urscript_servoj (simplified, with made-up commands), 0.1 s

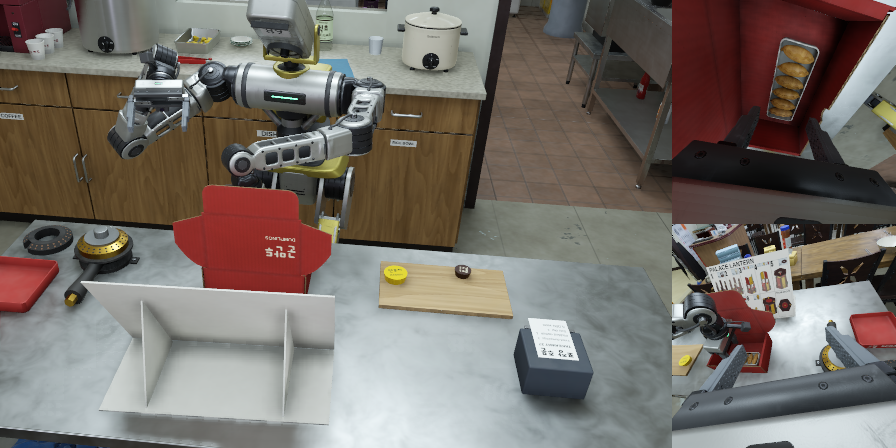R joints 54 40 -8 135 -125 103 31, 446 -211 1119, 84 27 -47, 31 -95 0, 110. L joints 94 6 -94 60 -93 101 -30, 531 66 901, -2 25 -97, -99 -12 -1, 65. Torso joints 335. Base. Camera 1671 441 1706, -83 -15 -53, -20 98 3
right: servoj([0.9362, 0.7015, -0.1341, 2.3637, -2.1746, 1.8064, 0.5414])
right: rq_move(0)
left: servoj([1.6375, 0.1073, -1.6410, 1.0433, -1.6165, 1.7587, -0.5303])
left: rq_move(104)
set_torso([0.335])
set_base([0.000, 0.000, 0.0000])

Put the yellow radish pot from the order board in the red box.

right: servoj([0.9384, 0.7009, -0.1361, 2.3635, -2.1751, 1.8077, 0.5423])
left: servoj([1.6730, 0.2730, -1.6065, 1.2177, -1.6044, 1.7497, -0.4010])
left: rq_move(97)
set_base([0.000, 0.000, 0.0001])
